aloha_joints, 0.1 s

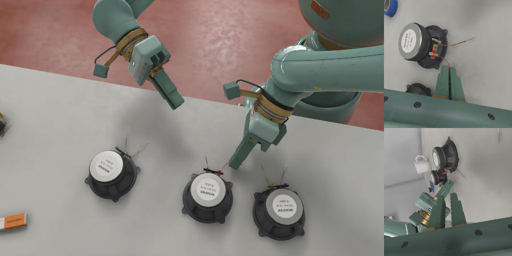R joints 71 -2 -38 32 -111 93 -28, 609 63 96, -12 90 -41, 14 -40 -91, 11. L joints 112 29 -138 110 -161 69 36, 561 211 26, 63 15 -77, -58 -57 -58, 1. Torso joints 301. Camera 760 391 631, -24 -42 -87, -85 53 -3
[1.949, 0.513, -2.408, 1.916, -2.803, 1.204, 0.636, 0.01, 1.231, -0.036, -0.658, 0.561, -1.930, 1.616, -0.489, 0.10, 0.301]

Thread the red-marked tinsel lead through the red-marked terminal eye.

[1.948, 0.538, -2.408, 1.927, -2.832, 1.174, 0.563, 0.05, 1.230, -0.033, -0.658, 0.567, -1.931, 1.616, -0.485, 0.10, 0.301]
